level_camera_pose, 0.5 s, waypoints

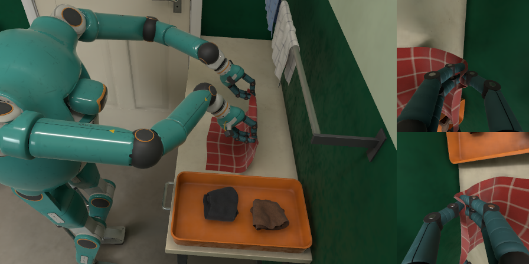R 213 818 765, 71 70 -4, -70 71 4, 0, tips 0 -5 146, 12 1 146, -12 1 147. L 231 811 976, 72 69 -4, 69 -72 -3, 0, tips 0 4 146, 12 -4 146, -12 -2 147. Base. Camera 1760, 3 72 69, 100 -4 0
R553705441571570496430571504000t500500500i500500500m500500500 L558703494572569496569428497000t500500500i500500500m500500500 B500500500

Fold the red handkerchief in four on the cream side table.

R553708442t500524486i500483491m500482490 L557707495t500476486i500516492m500519490
